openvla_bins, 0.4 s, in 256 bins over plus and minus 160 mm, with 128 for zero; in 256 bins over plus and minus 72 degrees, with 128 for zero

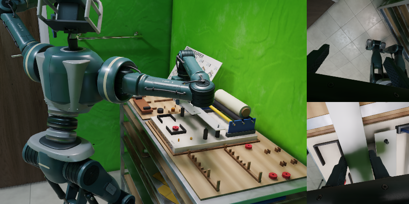R 136 -3 1411, -3 93 37, 94 -10 33, 43. L -506 -365 1707, -3 93 37, 85 21 -47, 110. Base. Camera 640, 3 -93 -37

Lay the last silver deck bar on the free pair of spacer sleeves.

152 153 75 128 129 128 74 128 128 128 128 128 128 255 128 128 128
